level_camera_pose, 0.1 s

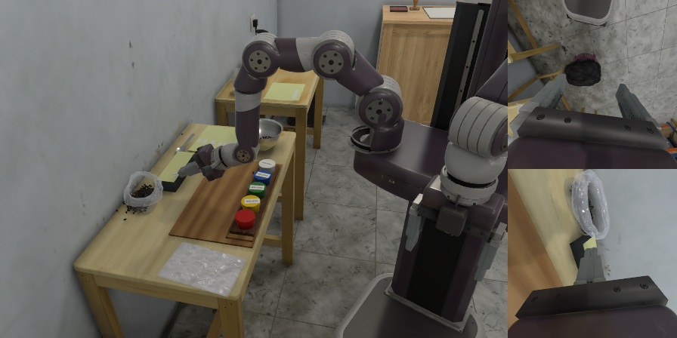R -240 677 1020, -88 44 21, -43 -90 10, 0. L 280 475 457, 0 100 0, 77 0 -63, 94. Base. Camera 755, -2 55 83, 100 4 0
R440669505412544521457410510000 L570619364500600500577500437094 B500500500

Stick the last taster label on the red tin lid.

R448667498413547514453412507000
